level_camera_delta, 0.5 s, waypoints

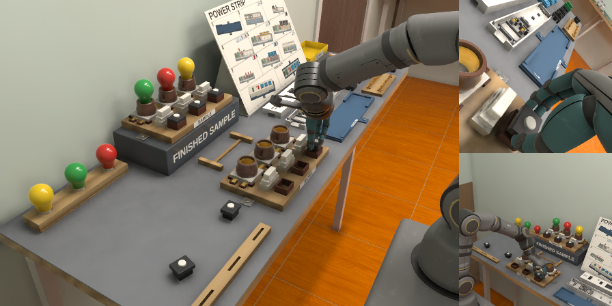R 199 525 859, -1 100 0, 53 1 85, 29, tips 13 18 105, 20 59 105, 6 59 105. Base. Camera 578, 0 54 84, 100 0 0

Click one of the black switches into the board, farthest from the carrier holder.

R500521499500500500486t503529490i498484496m499487495 B500500500
